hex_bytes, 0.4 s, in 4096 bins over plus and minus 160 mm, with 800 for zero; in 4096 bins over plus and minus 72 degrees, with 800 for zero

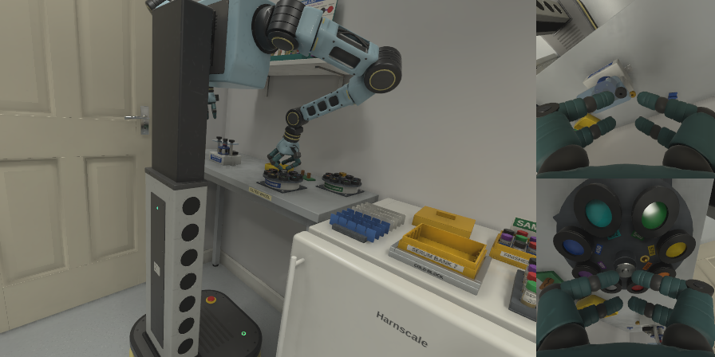R 76 218 1022, -14 93 33, -93 0 -38, 13, tips 18 -14 108, 19 14 108, -19 10 107, -19 -11 107. L -278 81 1366, 17 98 4, -24 0 97, 24, tips 19 20 109, 19 -20 109, -19 -20 109, -19 20 109. Base. Camera 1130, 3 25 97, 99 -11 0

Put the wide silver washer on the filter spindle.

816802831800800800FFF800800800800800800800800800800800800800800800800800800C9B800800800800800800800800800800800800800800800
